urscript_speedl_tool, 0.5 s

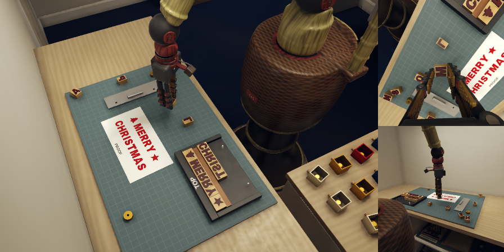R -63 787 701, 0 100 1, -46 1 -89, 33. Base. Camera 887, 0 80 60, 100 0 0

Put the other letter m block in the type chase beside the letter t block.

speedl(in_tool([0.212, 0.145, 0.000, 0.02, -0.01, -1.94]), a=5)
rq_move(200)
set_base([0.000, 0.000, 0.000])
